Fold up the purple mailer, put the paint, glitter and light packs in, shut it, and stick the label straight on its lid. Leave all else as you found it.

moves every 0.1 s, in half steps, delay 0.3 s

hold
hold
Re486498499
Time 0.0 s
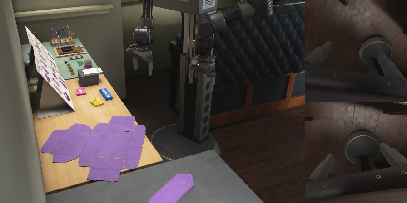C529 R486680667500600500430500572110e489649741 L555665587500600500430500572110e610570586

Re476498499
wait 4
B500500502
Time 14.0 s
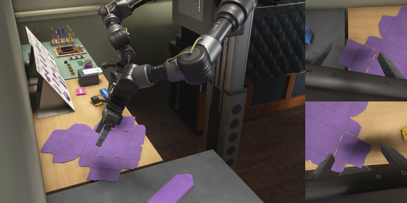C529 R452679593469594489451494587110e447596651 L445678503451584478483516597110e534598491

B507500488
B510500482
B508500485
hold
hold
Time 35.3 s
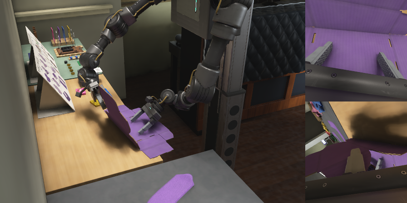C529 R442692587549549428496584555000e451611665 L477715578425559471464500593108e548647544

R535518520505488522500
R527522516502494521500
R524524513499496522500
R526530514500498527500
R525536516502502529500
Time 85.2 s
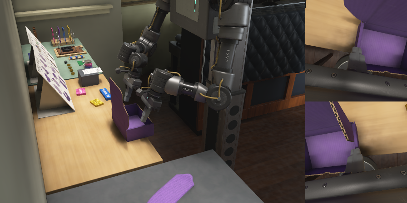C529 R465693608469593480451502587000e491646681 L489692555462592489464496593000e565649532

R491506580502458500540e439440628 L574464432501518504500e613428404
R492508584502458500540e465442623 L574462434499518504500e606422419
R490506584502456500540e484450609 L576464433500518502500e594416424
R486506581502456500540e493452597 L577468429500518498500e583406428
R479506577502458498540e494450585 L576472425499518494500e572398432
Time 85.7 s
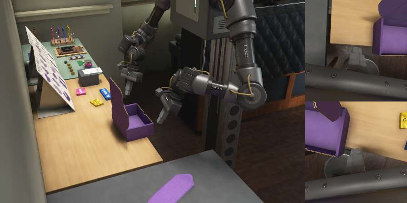C529 R465693624476593472423500564000e487641704 L507683538454589496477493597000e588635504

R475508574502458498535 L572474424500516490500e563390438
R470508573502458498500 L559478437500512490500
R468506571504458501500 L534488467
R463502566504458501500
R458502560504458501500
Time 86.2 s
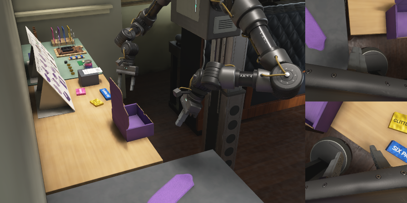C529 R461695644488594467405499532070e484628727 L526675520458591502491494599000e608611487

R451504555504458499500
R446506552504458499500
R440506548504458499500
R432506547506458499500
R425510545506458499500
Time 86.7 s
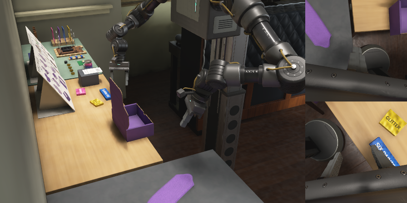C529 R449696660501595468400498494070e477617735 L528674518459591502492494600000e611605484

R412514544506458499500
R424514537504464499500
R454508521504480501500
hold
hold
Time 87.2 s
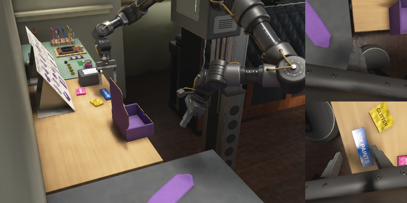C529 R431698671512596474408500460070e465612727 L528674518459591502492494600000e611605484

hold
hold
hold
R498502500
R498502500 L500502498
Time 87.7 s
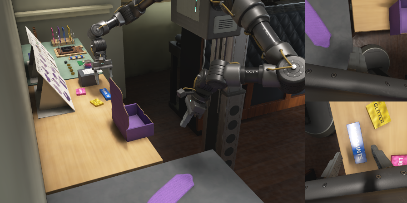C529 R429699671512596475410500457070e464612725 L528674518459591502492494600000e611605484

hold
hold
hold
R501538496
R503572495
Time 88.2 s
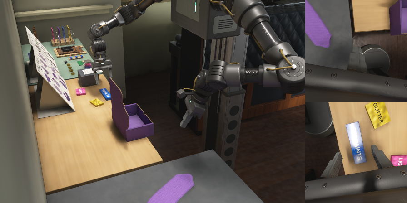C529 R429699671512596475410500457070e464612725 L528675518459591502492494600000e611605484

R508586492
R506568493
R503546495
R503528497
R500514500
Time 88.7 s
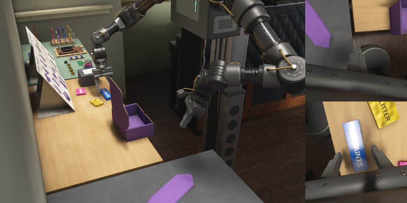C529 R430711670512596475410500457070e465616720 L528675518459591502492494600000e611605484

hold
R500500500
R500498500500500500461
hold
R500500500
hold
